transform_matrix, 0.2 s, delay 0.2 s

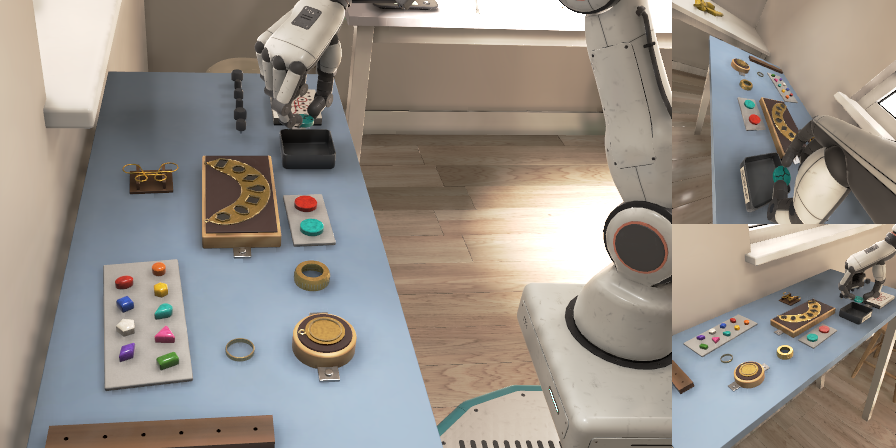R 538 -302 58, 3 4 -100, 64 77 5, 15, tips 24 39 155, 26 85 157, 9 64 89, -15 60 80, -31 59 72. Base. Camera 596 865 684, -9 -81 -57, -100 6 8
matrix: -0.768 0.640 0.031 0.538 0.641 0.767 0.039 -0.302 0.001 0.050 -0.999 0.058; gripper: 0.015; thumb: 0.024 0.039 0.155; index: 0.026 0.085 0.157; middle: 0.009 0.064 0.089; ring: -0.015 0.060 0.080; little: -0.031 0.059 0.072
base: 0.000 0.000 0.000

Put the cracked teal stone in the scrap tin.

matrix: -0.756 0.653 0.031 0.525 0.654 0.755 0.039 -0.297 0.002 0.050 -0.999 0.036; gripper: 0.000; thumb: 0.025 0.049 0.152; index: 0.027 0.075 0.153; middle: 0.009 0.063 0.090; little: -0.030 0.059 0.072
